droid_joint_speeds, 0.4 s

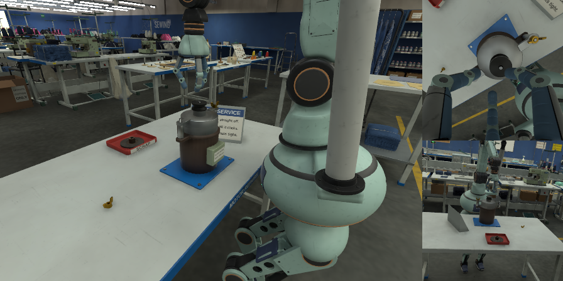R joints 3 -9 125 0 54 167, 312 -14 314, 1 0 -100, -98 -19 0, 47, tips 0 -31 146, 27 16 147, -28 16 147. Torso joints 241. Base. Camera 18 650 467, 29 -85 -44, -94 -34 3

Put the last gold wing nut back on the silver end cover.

[-0.59, 0.37, -0.28, -0.13, -0.08, 0.12, 0.67, 0.000, 0.000, 0.000, 0.000, 0.000, 0.000, 0.000, 0.000, 0.000, 0.000, 0.000, 0.000, 0.000]
